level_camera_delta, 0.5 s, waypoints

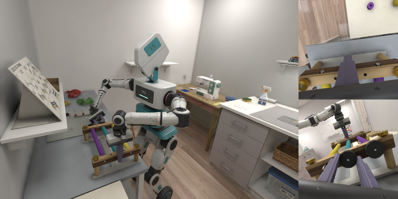R -329 610 1018, 51 -1 -86, -75 50 -44, 46. L -121 611 661, 0 100 0, -86 0 -51, 0. Base. Camera 709, 2 35 94, 100 -7 0

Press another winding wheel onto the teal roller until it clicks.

R500501499500500500490 L504500494500500500501 B500500500
